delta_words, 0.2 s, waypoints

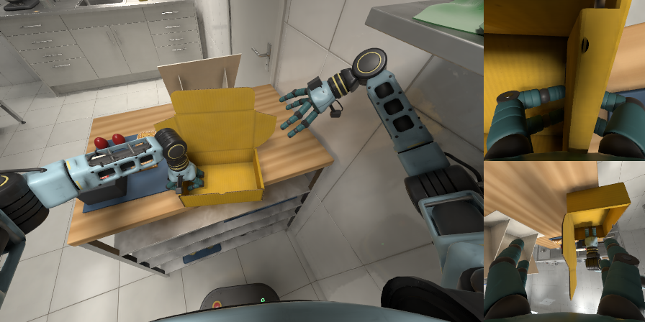R 137 359 455, -74 67 6, -10 -2 -99, 112, tips 19 -66 131, 19 66 131, -19 66 131, -19 -66 131. L -188 579 336, 0 100 0, -99 0 -13, 4, tips 19 16 108, 19 -5 107, -19 -6 107, -19 15 108. Base. Head -6 52. Camera 1481, 0 79 61, 100 0 0

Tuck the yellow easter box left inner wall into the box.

R right 1t500500501i500500501m500500500r500500501 L right 1 tipaway 0 close 4t500496498i500507495m500507494r500490494 B521522479
